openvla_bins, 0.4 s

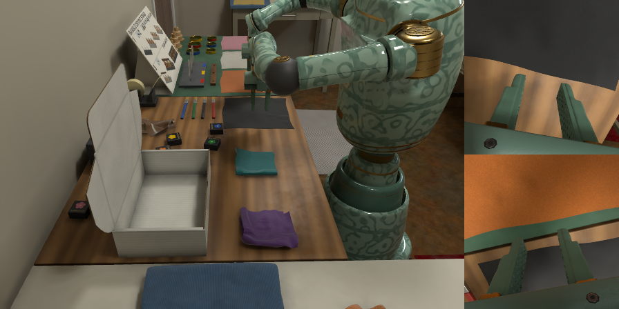R 94 -331 1473, 1 82 57, 100 -1 0, 35. L 96 -165 1236, 1 82 57, 100 -1 0, 35. Base. Camera 648, 0 -82 -57

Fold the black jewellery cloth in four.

127 181 113 128 128 128 81 128 155 149 128 128 128 82 128 128 128
